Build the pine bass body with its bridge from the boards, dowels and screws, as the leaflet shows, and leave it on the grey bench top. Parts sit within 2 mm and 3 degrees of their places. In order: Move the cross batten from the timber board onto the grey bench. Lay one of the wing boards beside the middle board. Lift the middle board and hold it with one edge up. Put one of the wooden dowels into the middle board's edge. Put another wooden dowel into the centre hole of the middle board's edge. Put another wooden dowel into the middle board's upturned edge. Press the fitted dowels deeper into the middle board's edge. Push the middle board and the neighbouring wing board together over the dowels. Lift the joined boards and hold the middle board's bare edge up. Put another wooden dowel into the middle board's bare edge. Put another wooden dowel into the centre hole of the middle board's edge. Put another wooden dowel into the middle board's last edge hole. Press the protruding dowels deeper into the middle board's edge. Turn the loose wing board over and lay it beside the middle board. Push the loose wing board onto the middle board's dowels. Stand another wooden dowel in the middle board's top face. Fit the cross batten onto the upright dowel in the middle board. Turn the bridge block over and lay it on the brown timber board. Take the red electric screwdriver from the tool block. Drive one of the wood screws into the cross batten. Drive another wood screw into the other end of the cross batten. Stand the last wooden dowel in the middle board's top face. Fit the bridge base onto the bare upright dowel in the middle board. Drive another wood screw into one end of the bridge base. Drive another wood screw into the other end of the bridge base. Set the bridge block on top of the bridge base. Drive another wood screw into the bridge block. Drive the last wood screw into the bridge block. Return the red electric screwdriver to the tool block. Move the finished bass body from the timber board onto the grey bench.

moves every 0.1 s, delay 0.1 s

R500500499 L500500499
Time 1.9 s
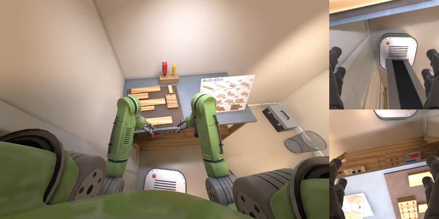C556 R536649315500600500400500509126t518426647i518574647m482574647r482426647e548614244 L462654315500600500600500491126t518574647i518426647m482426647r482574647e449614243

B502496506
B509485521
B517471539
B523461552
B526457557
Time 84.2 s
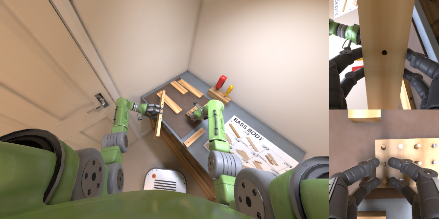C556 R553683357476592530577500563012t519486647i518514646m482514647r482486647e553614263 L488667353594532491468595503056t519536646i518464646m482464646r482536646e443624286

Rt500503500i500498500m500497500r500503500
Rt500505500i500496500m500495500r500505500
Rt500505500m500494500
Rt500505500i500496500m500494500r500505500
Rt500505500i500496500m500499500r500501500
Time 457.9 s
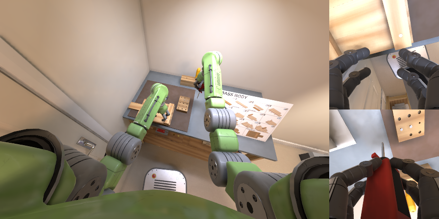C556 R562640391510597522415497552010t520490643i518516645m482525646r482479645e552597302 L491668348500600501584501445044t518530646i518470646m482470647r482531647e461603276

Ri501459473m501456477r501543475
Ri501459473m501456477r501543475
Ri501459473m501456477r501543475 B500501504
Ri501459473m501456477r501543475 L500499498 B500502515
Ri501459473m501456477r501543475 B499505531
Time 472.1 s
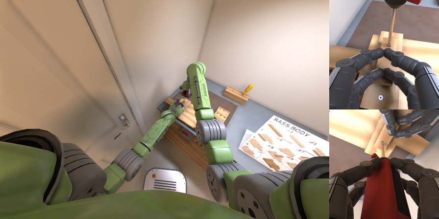C556 R538648386500596527401496514010t520490643i518516645m482525645r482479645e544605294 L528675375541554573587500451000t518505646i518492646m482493645r482506646e461626266

hold
R502519494
hold
R501519494
hold
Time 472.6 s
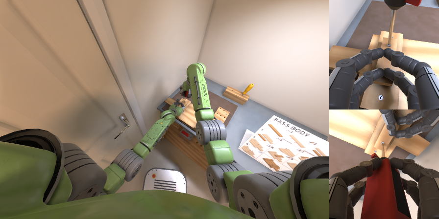C556 R538649385500596527401496514010t520490643i518516645m482525645r482479645e544605294 L528675375541554573587500451000t518505646i518492646m482493645r482506646e461626266

R501519494
hold
R502519494 Lm500502499
Lr500498499
R501520494
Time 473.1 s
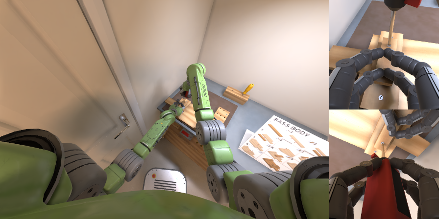C556 R538649385500596527401496514010t520490643i518516645m482525645r482479645e544606294 L528675375541554573587500451000t518505646i518492646m482493645r482506646e461626266

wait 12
Lr500497499
hold
hold
hold
R502516496495502500500 Lm500502499r500498499
R502511498 L500502500t500502499i500499499m500497500r500503500
R501506500496503500500 L500500500t500508500i500494500m500491501r500510501
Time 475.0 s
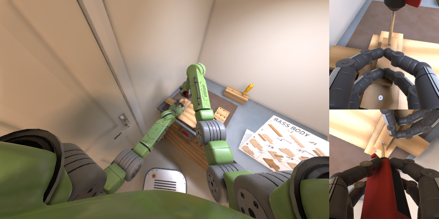C556 R538649386500596527401497513010t520490643i518516645m482525645r482479645e544606294 L528675375541554573587500451000t518505646i518492646m482493645r482506646e461626266

R501501501498503500500 L500496500t500511501i500491501m500488502r500513502
R501494499 L500490499t500508501i500493501
R501488499499501500500 L500484499m500495501r500505501
R500482498 L500478498m500499500r500500499
R501480497 L500477497m500501500r500498500
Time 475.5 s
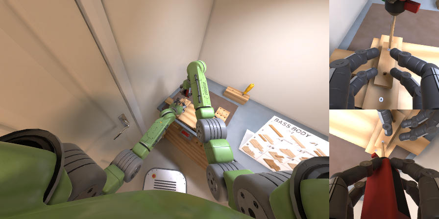C556 R538646385500597525401497515010t520490643i518516645m482525646r482479645e544603293 L528670374541555573587500451016t518516647i518484647m482482647r482518647e460624264

R511486494 L500484498t500499500m500502500r500498500
R523495492 Li500501500
R536501489 L500499499
R546502486 Lm500501500r500499500
R550502484 Lm500501500
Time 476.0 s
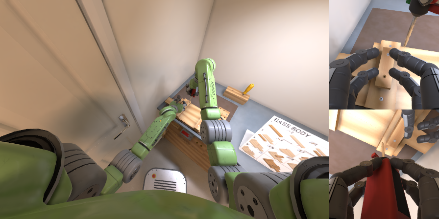C556 R550643382500597525401497515010t520490643i518516645m482525646r482479645e548603292 L528665374541554573587500451014t518515647i518485647m482484647r482516647e460623264

R550502483
R549501484 Lm500501500r500499500
R549501484
R549501484
R549502484
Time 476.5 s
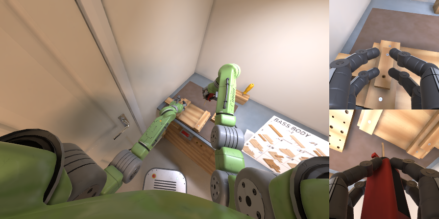C556 R576644374500597525401496515010t520490643i518516645m482525646r482479645e558605286 L528665374541554573587500451014t518515647i518485647m482485647r482515647e460623264

R549502484
R549501484
R549502484
R547504485
R542507486
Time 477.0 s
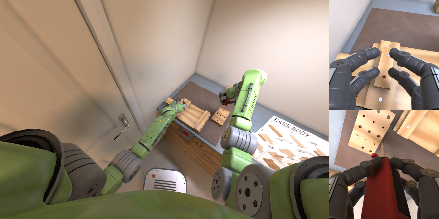C556 R603646366500597525401496515010t520490643i518516645m482525646r482479645e569606284 L527665374541554573587500451014t518515647i518485647m482485647r482515647e459623264

R535509488
R526508490
R519505493
R509502496
hold
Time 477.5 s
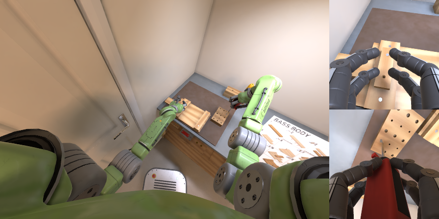C556 R619651362500597525401496515010t520490643i518516645m482525646r482479645e577606283 L527665374541554573587500451014t518515647i518485647m482485647r482515647e459623264

R498498499
hold
hold
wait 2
R498497499
hold
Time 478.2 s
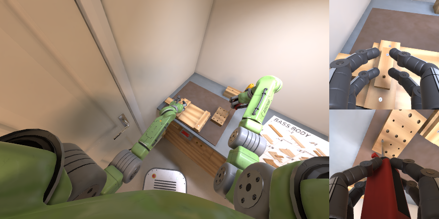C556 R620651362500597525401497515010t520490643i518516645m482525646r482479645e577607283 L527665374541554573587500451014t518515647i518485647m482485647r482515647e459623264

hold
R498498498
hold
hold
R499498497
R498499497501501500500
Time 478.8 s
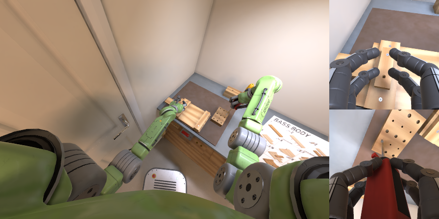C556 R619651362501597525401497515010t520490643i518516645m482525646r482479645e577607283 L527665374541554573587500451014t518515647i518485647m482485647r482515647e459623264

R498501498
R498503498
R499503498
R499503499
R499504499
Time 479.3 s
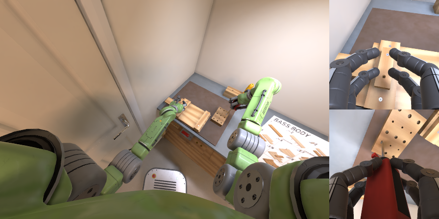C556 R619653361501597526401496516010t520490643i518516645m482525646r482479645e576608282 L527665374541554573587500451014t518515647i518485647m482485647r482515647e460623264

R499505498
R499505498
R499502499 L500500500
R498498499
R498491499 L497499497498500501500
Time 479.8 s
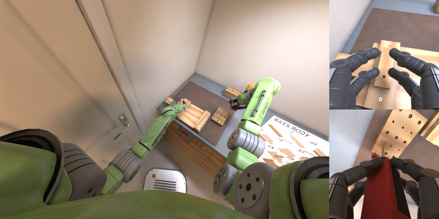C556 R619653361501597526401497516010t520490643i518516645m482525646r482479645e577608282 L528665375541554573587500451014t518515647i518485647m482485647r482515647e460623264

R499483499 L492499493495499502500
R499474499e503493504 L486499491492498504500
R498471498t498523487m501457477r501543475 L483499490488498506500
R492472499 L481499489485497507500
R483477501 L480499488483497507500
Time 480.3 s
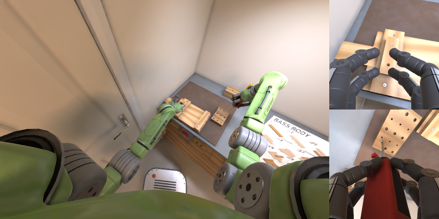C556 R619644361501597526401497516010t520490643i518516645m482525646r482479645e577606283 L522665371535567565588499453014t518515647i518485647m482485647r482515647e459620264

R470481504 L479500487483497508500
R457481505 L478500486483497508500
R448483506 L477500485483497508500
R444489506 L476500483484498507500
R443495507 L476500482486498507500
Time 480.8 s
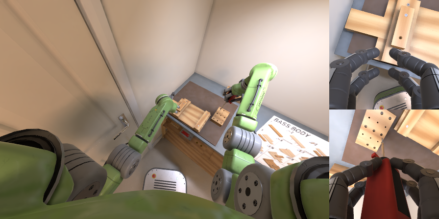C556 R599635364501597526401497516010t520490643i518516645m482525646r482479645e569602282 L511666363522587543591498459014t518515647i518485647m482485647r482515647e460613267

R443498507 L478500481487498506500
R443499507500499500500 L480500480489498505500
R444499506 L480501479490498505500
R444498506 L480500479490498505500
R444498506 L481500479489498505500
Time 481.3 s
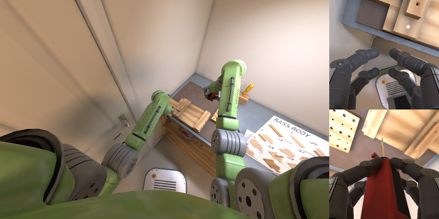C556 R569635368502597526401498515010t520490643i518516645m482525646r482479645e557603281 L500667352512596525593498462014t518515647i518485647m482485647r482515647e459609267

R444499506 L481501479490498505500
R444499507 L481501479490499504500
R447501506 L482501480491499504500
R454504505 L483501482491499504500
R462504503 L486500485492498504500
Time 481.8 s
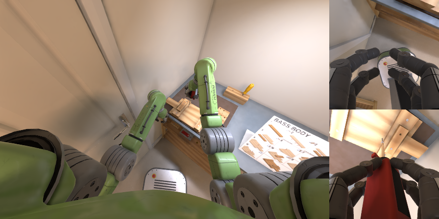C556 R541635372502597526401498515010t520490643i518516645m482525646r482479645e546602283 L490667341504600509594499465014t518515647i518485647m482485647r482515647e457608265

R471504502 L490500489493498503500
R482502501 L494500492495499503500
L497500496
R499498499
hold
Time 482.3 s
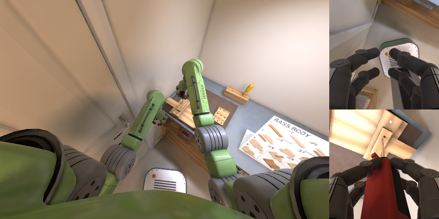C556 R530638373501597526401497515010t520490643i518516645m482525646r482479645e541601284 L486668337500600500594500467014t518515647i518485647m482485647r482515647e457608265

hold
hold
hold
R501498498 L501500499
hold
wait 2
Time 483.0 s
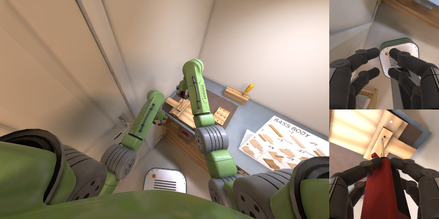C556 R530637373501597526401497515010t520490643i518516645m482525646r482479645e542602284 L486668337500600500594500467014t518515647i518485647m482485647r482515647e457608266

R497501499
R493503500
R494504500
R498503499
R500503499
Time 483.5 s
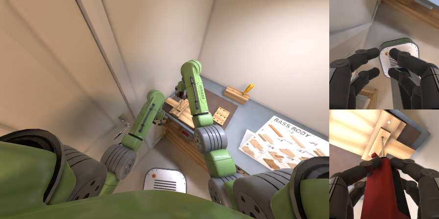C556 R528639373501597526401497515010t520490643i518516645m482525646r482479645e541602284 L486668337500600500594500467014t518515647i518485647m482485647r482515647e457608266

R501503498 L500499498
R501503498
R500504498
R500505499
R500506499
